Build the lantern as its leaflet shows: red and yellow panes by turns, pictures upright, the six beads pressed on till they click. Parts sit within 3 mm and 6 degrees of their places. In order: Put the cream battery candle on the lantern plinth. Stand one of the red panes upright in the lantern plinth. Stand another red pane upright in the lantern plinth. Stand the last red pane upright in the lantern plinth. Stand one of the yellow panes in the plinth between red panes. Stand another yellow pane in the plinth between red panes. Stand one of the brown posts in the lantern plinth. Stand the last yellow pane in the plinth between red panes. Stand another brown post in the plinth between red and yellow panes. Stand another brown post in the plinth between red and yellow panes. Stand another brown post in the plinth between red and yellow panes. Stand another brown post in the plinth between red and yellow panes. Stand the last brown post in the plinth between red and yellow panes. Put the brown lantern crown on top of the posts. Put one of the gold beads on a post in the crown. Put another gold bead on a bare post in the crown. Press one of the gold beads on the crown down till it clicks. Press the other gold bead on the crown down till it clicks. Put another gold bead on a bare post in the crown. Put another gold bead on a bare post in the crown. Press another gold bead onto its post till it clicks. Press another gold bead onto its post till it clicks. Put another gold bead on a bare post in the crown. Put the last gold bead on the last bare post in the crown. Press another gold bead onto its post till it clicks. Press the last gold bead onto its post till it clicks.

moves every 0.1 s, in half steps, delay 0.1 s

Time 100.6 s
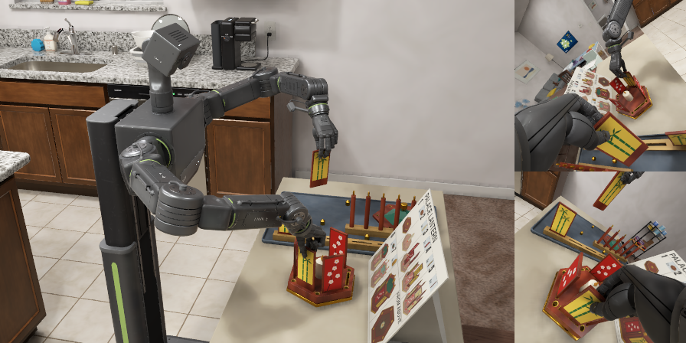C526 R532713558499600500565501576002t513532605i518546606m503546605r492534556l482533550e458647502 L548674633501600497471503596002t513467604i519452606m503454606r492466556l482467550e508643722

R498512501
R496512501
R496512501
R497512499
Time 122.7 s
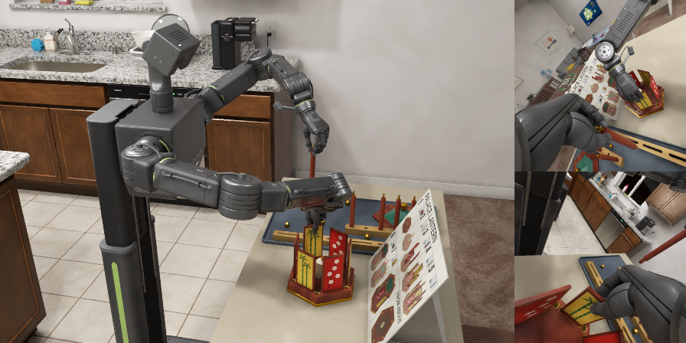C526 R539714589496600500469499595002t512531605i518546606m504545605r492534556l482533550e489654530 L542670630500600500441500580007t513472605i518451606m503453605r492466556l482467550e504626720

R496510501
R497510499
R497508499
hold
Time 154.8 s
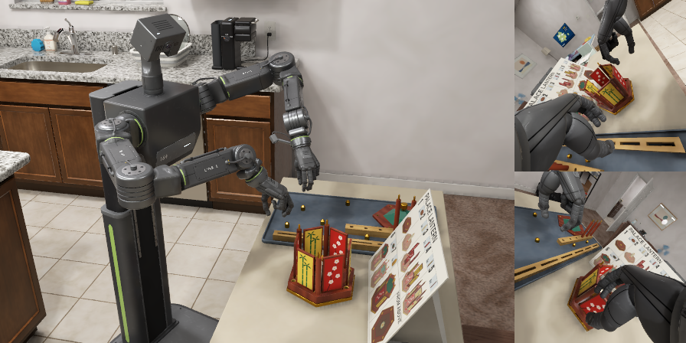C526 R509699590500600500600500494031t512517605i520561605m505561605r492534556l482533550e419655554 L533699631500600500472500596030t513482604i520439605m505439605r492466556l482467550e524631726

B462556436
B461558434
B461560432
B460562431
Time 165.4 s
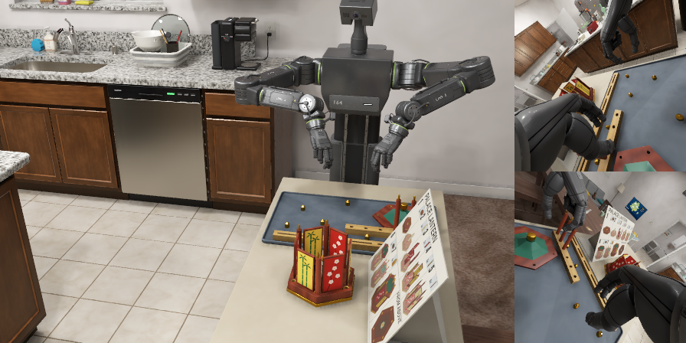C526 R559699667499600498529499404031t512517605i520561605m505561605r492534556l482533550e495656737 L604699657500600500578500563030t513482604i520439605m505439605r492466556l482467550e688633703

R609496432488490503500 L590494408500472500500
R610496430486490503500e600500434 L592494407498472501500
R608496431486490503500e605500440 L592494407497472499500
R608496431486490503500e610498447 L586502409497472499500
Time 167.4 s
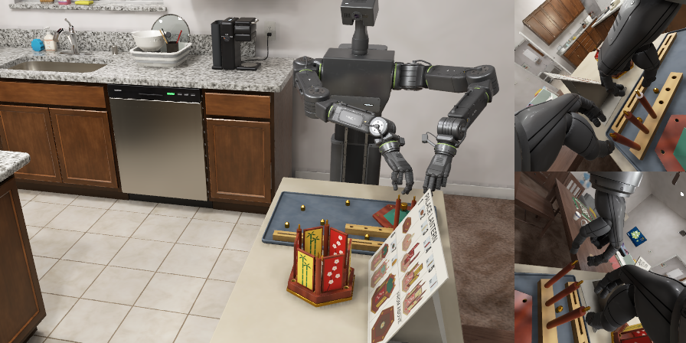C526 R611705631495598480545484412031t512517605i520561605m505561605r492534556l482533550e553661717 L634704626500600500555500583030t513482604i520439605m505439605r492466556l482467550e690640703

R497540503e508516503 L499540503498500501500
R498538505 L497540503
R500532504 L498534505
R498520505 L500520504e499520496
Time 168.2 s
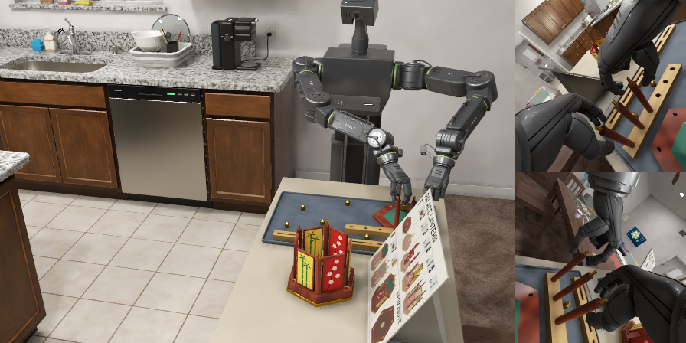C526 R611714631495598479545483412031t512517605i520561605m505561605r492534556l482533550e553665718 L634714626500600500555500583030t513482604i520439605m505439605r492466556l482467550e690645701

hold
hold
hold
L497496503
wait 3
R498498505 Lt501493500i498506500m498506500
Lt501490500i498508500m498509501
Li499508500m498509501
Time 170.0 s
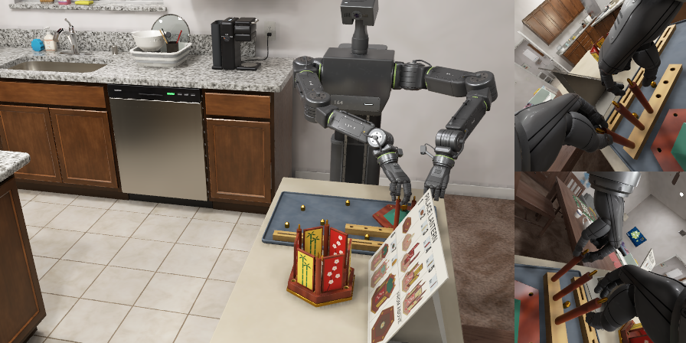C526 R611714631495598479545483412031t512517605i520561605m505561605r492534556l482533550e553665718 L633713626500600500555500583008t513474606i517452605m503454605r492466556l482467550e690645701

Lt500488496i500506497
hold
hold
Rt501511500i498492500m498491501
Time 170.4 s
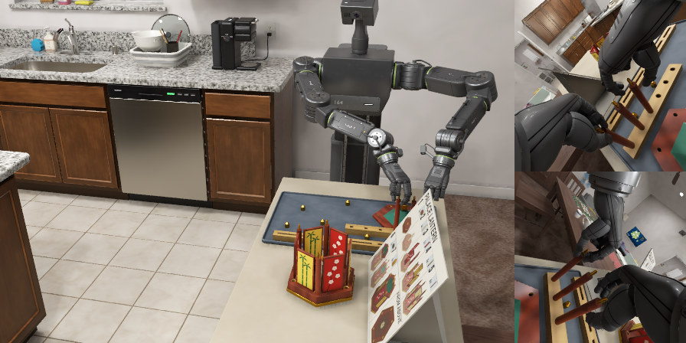C526 R611714631495598479545483412031t512517605i520561605m505561605r492534556l482533550e553665718 L633714626500600500555500583007t513473605i517452605m503454605r492466556l482467550e690645701

Ri498492501m498491502
Ri498492501m499490501
Ri499492500m500492499
Ri500494499
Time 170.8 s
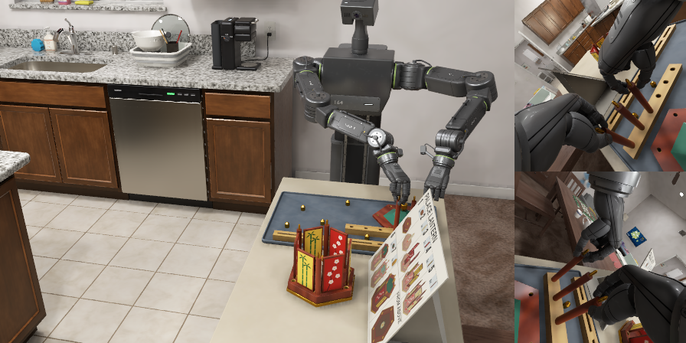C526 R611714631495598479545483412012t513528605i518553607m503552607r492534556l482533550e553665718 L633714626500600500555500583007t514473605i517452605m503454605r492466556l482467550e690645701

Rm500496499
Rt500503499i500494497m500495498
Rt500505499i500493497m500494498
Rt500507498i499493496m500493497
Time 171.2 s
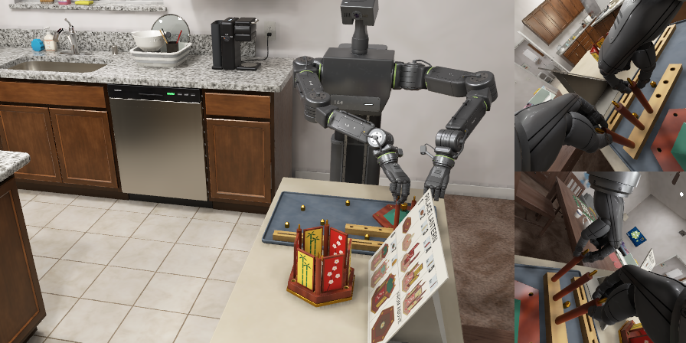C526 R611714631495598479545483412009t513526605i518548605m503547606r492534556l482533550e553665718 L633713626500600500555500583007t514473605i517452605m503454605r492466556l482467550e690645701

Rt500510497i499493497
Rt501512497i498494498m501495497
Rt501514496i499495499m501497497
hold
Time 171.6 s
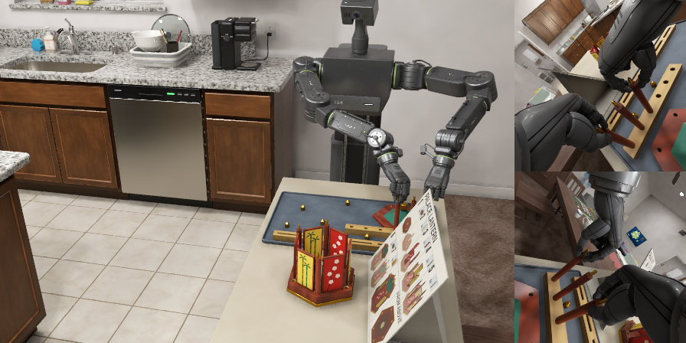C526 R611714631495598479545484412008t513527605i517548605m503546605r492534556l482533550e553665718 L633713626500600500555500583007t514473605i517452605m503454605r492466556l482467550e690645701

hold
R498480505 L498484505
R496462506 L498466505
R484436513 L497442510500502500500
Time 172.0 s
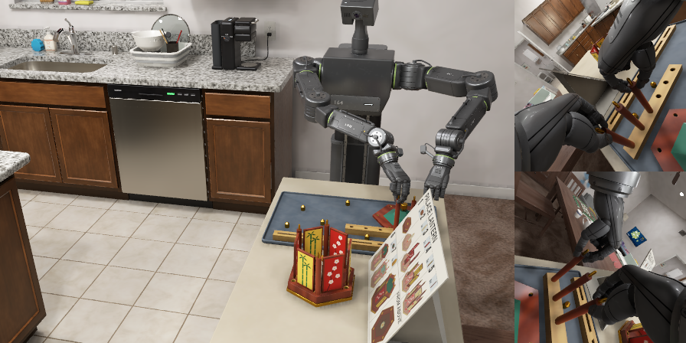C526 R611712631495598479545483412008t513528605i517549605m503547605r492534556l482533550e552663717 L633711626500600500555500583007t514473605i517452605m503454605r492466556l482467550e690644702

R467422524 L497426519500508500500
R438416540 L493412542500518500500
R417420555500502500500 L489406565500530500500
R403424565e374458519 L487404581500536500500e541476537
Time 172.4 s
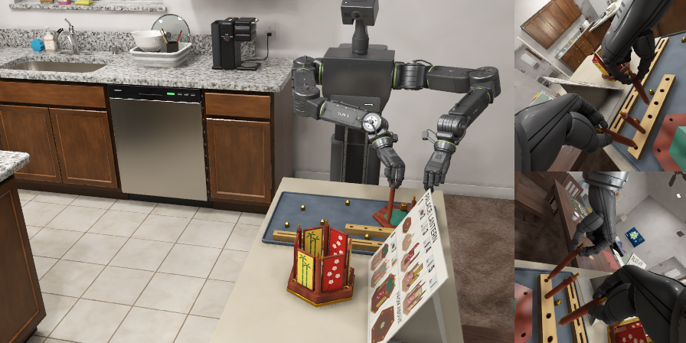C526 R605700635495598479545483412008t513528605i517549605m503547604r492534556l482533550e543659717 L633700630500600499560501580007t514473605i517452605m503454605r492466556l482467550e693641704

R398424569e378456528 L487404585502540499500e536476535
R398424569503502501500e385456536 L488406587502542499500e531478533
R398426567e392460543 L487406585502542499500
R398426567 L489408584503542501500
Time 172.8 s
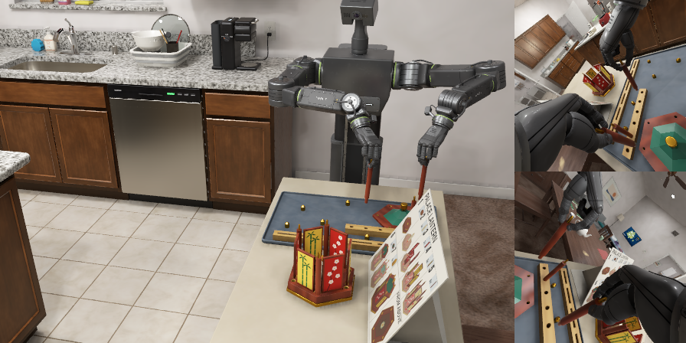C526 R586686648495597478544483412008t513528605i517549605m503547604r492534556l482533550e517650723 L631682645500600499579501562007t514473605i517452605m503454605r492466556l482467550e702636712

R398426567502502499500 L489412580503538501500
R398428567 L490430567502532499500
R403432563503502501500 L492448549502522499500
R420442552503502501500 L494470528502514499500
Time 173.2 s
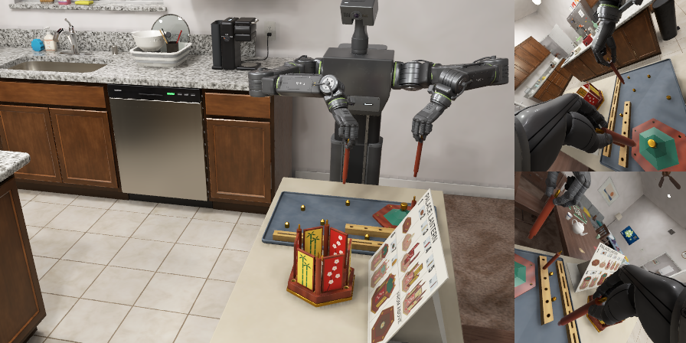C526 R571675657495597478543482411008t513528605i517549605m503547604r492534556l482533550e504646731 L629670656500600499588501547007t514473605i517452605m503454605r492466556l482467550e705635716

R440456539
R467474524
hold
hold
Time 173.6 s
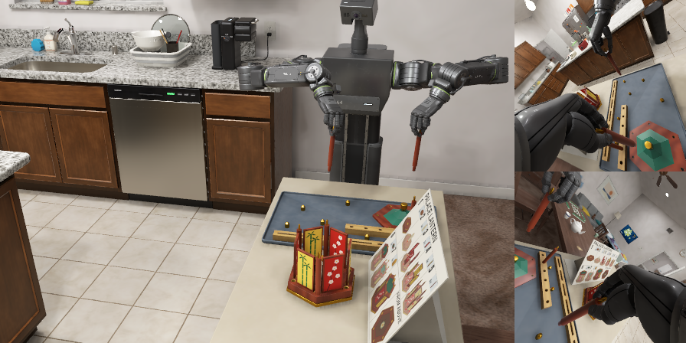C526 R561668663495598479542483411008t513528605i517549605m503547604r492534556l482533550e495643738 L629668658500600500590500543007t514473605i517452605m503454605r492466556l482467550e705634716

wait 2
R497500503
hold
B500498500
B499492500
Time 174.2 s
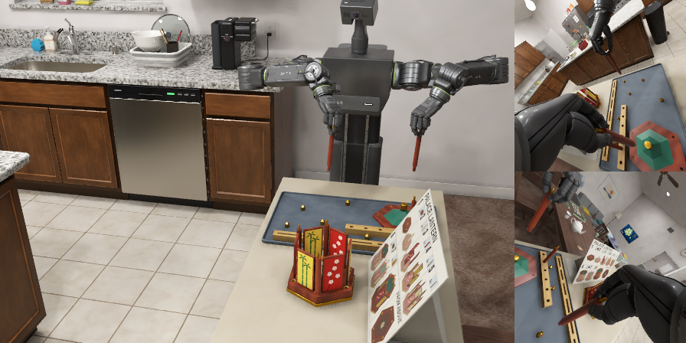C526 R561668663494598479542484411008t513528605i517549605m503547604r492534556l482533550e494643739 L629668658500600500590500543007t514473605i517452605m503454605r492466556l482467550e705634716

B497483501
B495474501
B494466501
B493458501
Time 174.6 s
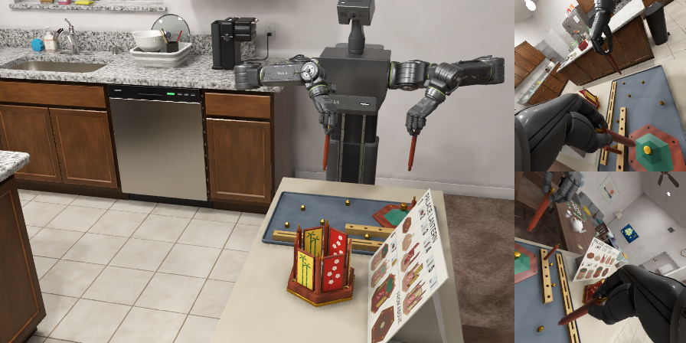C526 R556668665494598480542484411008t514528605i517549605m503547604r492534556l482533550e488643742 L624668660499600500590500543007t514473605i517452605m503454605r492466556l482467550e699634719

R497498503 B492451502
B491444502
B490439502
B490435502
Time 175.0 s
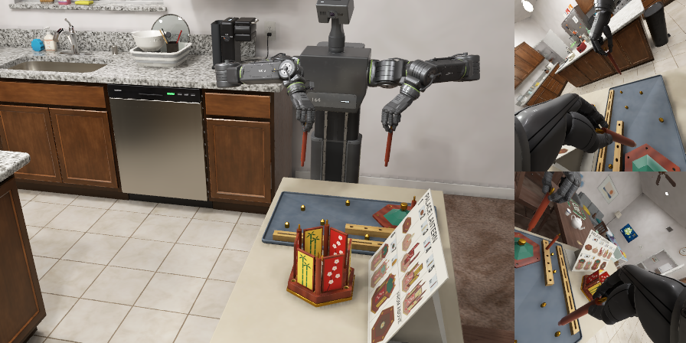C526 R534668675494598480543484411008t514528605i517549605m503547604r492534556l482533550e464643752 L603668670500600500590500543007t514473605i517452605m503454605r492466556l482467550e675634731

B489432502
B489430502
B488429503
B488430503
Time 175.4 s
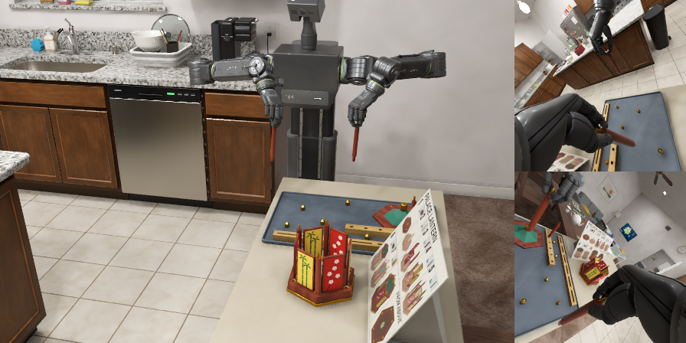C526 R508668687495598479543484411008t514528605i517549605m503547604r492534556l482533550e437643763 L576668683500600500590500544007t514473605i517452605m503454605r492466556l482467550e648634744

B489431502
B490434502
B490438502
B490443502
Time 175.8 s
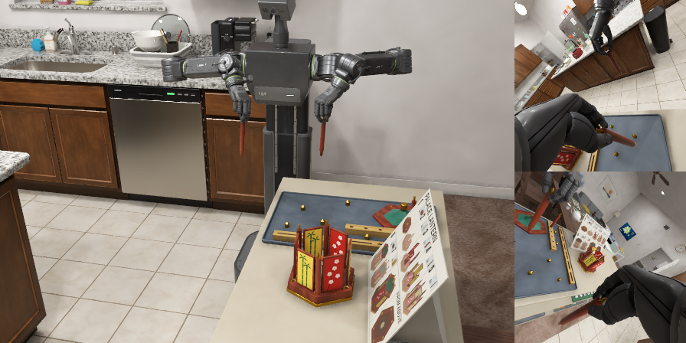C526 R485668697495598479544484412008t514528605i517549605m503547604r492534556l482533550e417643771 L553668693500600500590500544007t514473605i517452605m503454605r492466556l482467550e628634753

B491449502
B493456501
B494464501
B495472501
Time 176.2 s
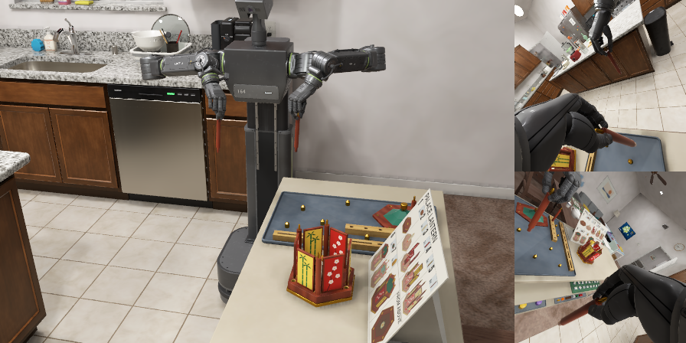C526 R464668706495598479544483412008t514528605i517549605m503547604r492534556l482533550e397643779 L533667702500600500589500545007t514473605i517452605m503454605r492466556l482467550e608634762

B497480501
B499489500
B501496501
B504497504
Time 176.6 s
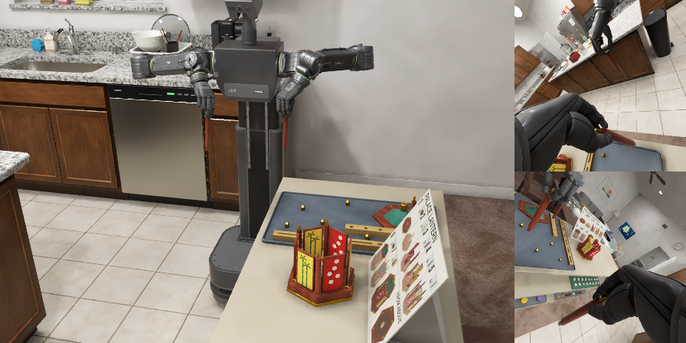C526 R456668709495598479544483412008t514528605i517549605m503547604r492534556l482533550e388643783 L524668706500600500589500545007t514473605i517452605m503454605r492466556l482467550e599634766

B508494508
B512490511
B517486515
B522482519
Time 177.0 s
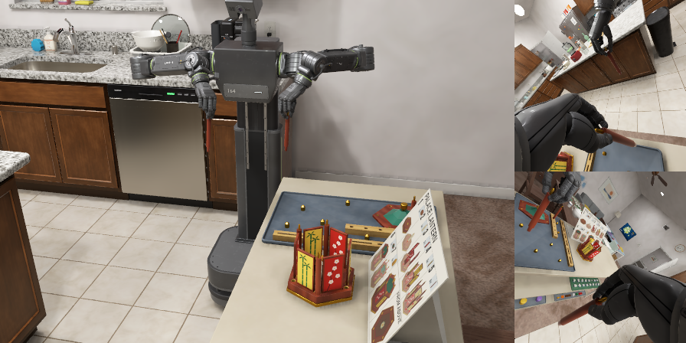C526 R457668706495598479546484413008t514528605i517549605m503547604r492534556l482533550e387643778 L526668704499600500588501547007t514473605i517452605m503454605r492466556l482467550e598634765

B526479523
B529476527
B533473530
B537470533
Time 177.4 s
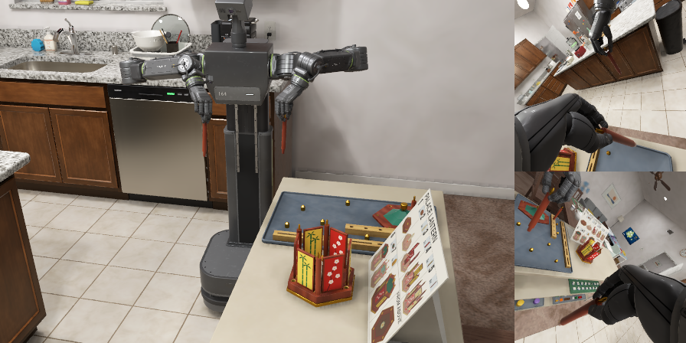C526 R455668693497598479553484417008t514528605i517549605m503547604r492534556l482533550e379643757 L523668697500600500584500554007t514473605i517452605m503454605r492466556l482467550e590634763

B541468536
B544465539
B547463542
B550461544
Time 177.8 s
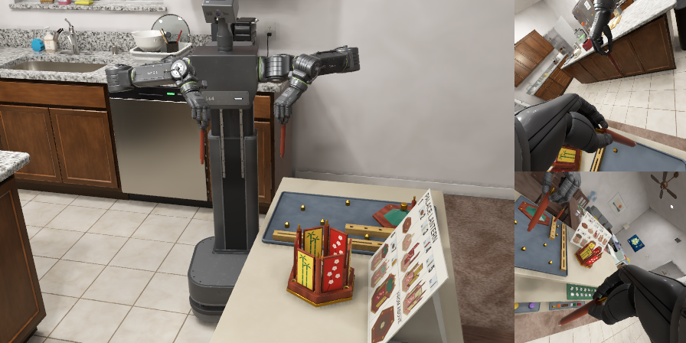C526 R454668678499598479560484422008t514528605i517549605m503547604r492534556l482533550e373643737 L522668688500600500579500561007t514473605i517452605m503454605r492466556l482467550e583634761

B553459546
B554457548
B556456550
B558455551
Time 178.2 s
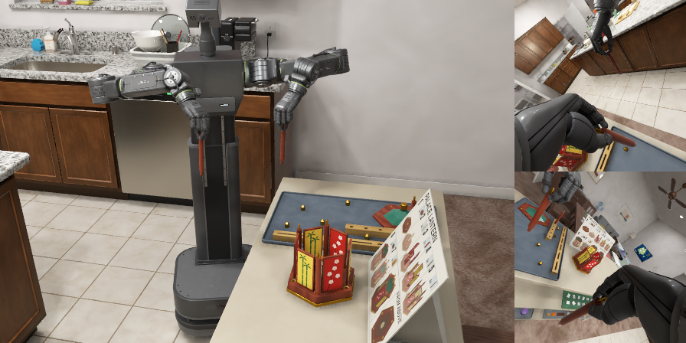C526 R455668656502598479570484431008t514528605i517549605m503547604r492534556l482533550e367643704 L521668675500600500570500571007t514473605i517452605m503454605r492466556l482467550e572634755

B559454552
B559454552
B560454553
B560454553
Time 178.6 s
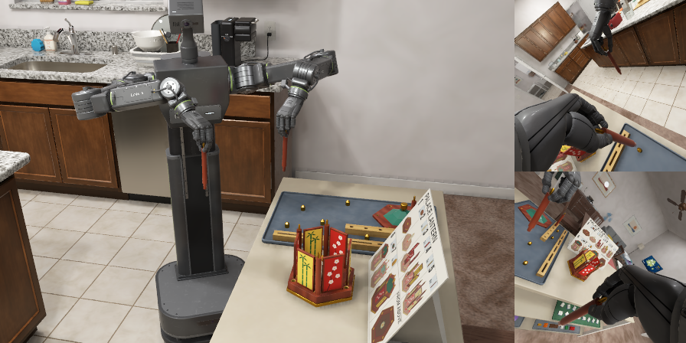C526 R461668628505598479581484444008t514528605i517549605m503547604r492534556l482533550e367643655 L523668658500600500557500582007t514473605i517452605m503454605r492466556l482467550e558634745

B560454553
B559454552
B558455551
B556456549
